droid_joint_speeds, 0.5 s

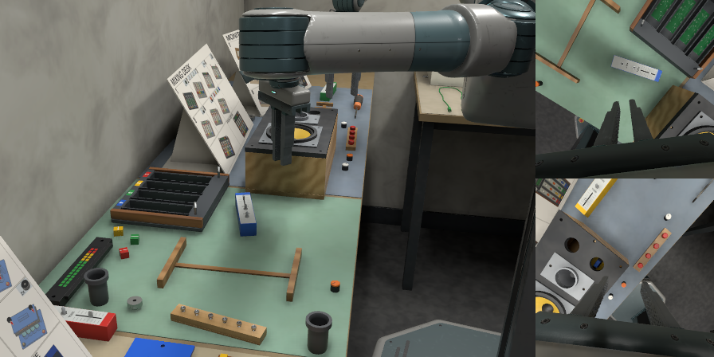R joints 108 52 -115 130 -89 75 126, 465 -250 964, 0 0 -100, -76 -65 0, 67. L joints 96 46 -104 126 87 -79 -47, 486 206 940, 1 0 -100, 80 -59 1, 20. Torso joints 723. Base. Camera 97 1354 1451, 31 -85 -42, -94 -35 1

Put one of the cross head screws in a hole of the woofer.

[-0.01, 0.00, -0.01, 0.00, -0.01, -0.01, 0.00, 0.48, -0.03, 0.69, -0.08, 0.05, -0.10, 0.02, 0.28, 0.84, 0.006, 0.000, 0.000, 0.000]
